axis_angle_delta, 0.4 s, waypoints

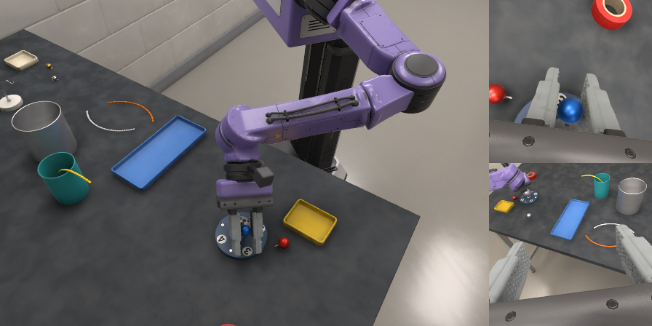R 372 -29 366, 37 82 -44, 91 -41 2, 94. L 408 664 46, 18 70 -69, 98 -13 12, 27. Camera 506 974 636, -20 -64 -75, -95 30 -1

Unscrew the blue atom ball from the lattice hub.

right position: 0.0 0.0 0.0
left position: -0.5 -2.3 2.4; rotation: 0.07 -0.39 -0.92 0.1
